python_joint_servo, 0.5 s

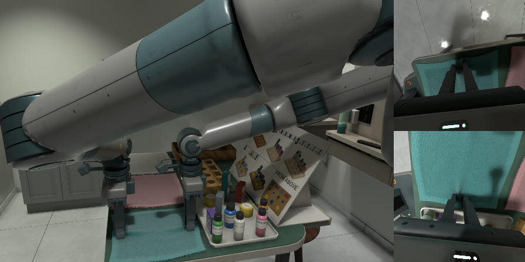R joints 63 -7 -96 57 67 -74 -3, 589 135 16, 0 0 -100, 95 -30 0, 20. L joints 61 39 -87 73 -108 69 -71, 650 326 17, 0 0 -100, 95 -30 0, 20. Torso joints 884. Base. Camera -60 501 525, 83 -49 -28, -50 -86 2
right.servo_j([1.091, -0.124, -1.674, 1.001, 1.176, -1.292, -0.058])
right.gripper.move(0.020)
left.servo_j([1.061, 0.688, -1.519, 1.283, -1.885, 1.196, -1.233])
left.gripper.move(0.020)
torso.move(0.884)
base.move(0.000, 0.000, 0.000)

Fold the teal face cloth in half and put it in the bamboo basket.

right.servo_j([1.090, -0.126, -1.674, 0.995, 1.175, -1.291, -0.062])
right.gripper.move(0.012)
left.servo_j([1.061, 0.685, -1.518, 1.275, -1.880, 1.197, -1.239])
left.gripper.move(0.012)
